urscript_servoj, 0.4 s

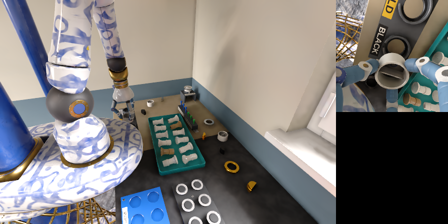R joints -39 17 33 143 -24 25 93, 159 257 925, 2 -1 -100, 100 0 2, 42, tips 0 -29 146, 25 14 146, -25 15 146. Torso joints 582. Base. Camera 271 -433 1354, 10 84 -53, 99 -14 -3
servoj([-0.6794, 0.2888, 0.5768, 2.4985, -0.4210, 0.4354, 1.6244])
rq_move(180)
set_thumb([0.000, -0.029, 0.146])
set_index([0.025, 0.014, 0.146])
set_middle([-0.025, 0.015, 0.146])
set_torso([0.582])
set_base([0.000, 0.000, 0.0000])

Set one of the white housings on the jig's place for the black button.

servoj([-0.6934, 0.3265, 0.5634, 2.4633, -0.4294, 0.4352, 1.6355])
rq_move(206)
set_thumb([0.000, -0.013, 0.140])
set_index([0.006, 0.003, 0.137])
set_middle([-0.005, 0.003, 0.137])
set_base([0.000, 0.000, 0.0001])
